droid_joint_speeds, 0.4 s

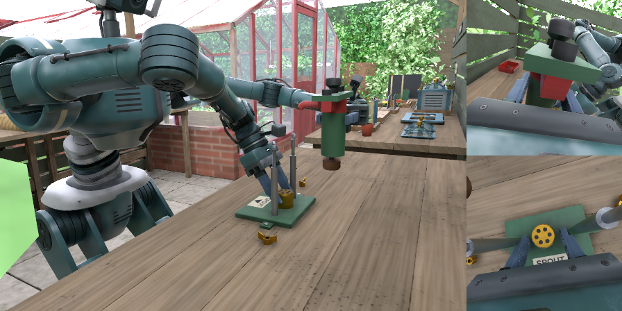R joints 98 -7 -113 98 -116 75 113, 425 98 839, 51 0 -86, 0 -100 -1, 57. L joints 69 56 -76 76 -8 72 -97, 515 189 1005, -2 -100 1, -100 2 -1, 54. Torso joints 331. Base. Camera 711 -589 1118, -50 83 -24, 86 51 -4

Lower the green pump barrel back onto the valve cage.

[0.21, 0.10, 0.17, 0.37, 0.20, 0.16, 0.13, 0.48, -0.02, 0.02, 0.00, 0.13, -0.01, -0.11, 0.01, 0.60, 0.001, 0.000, 0.000, 0.000]
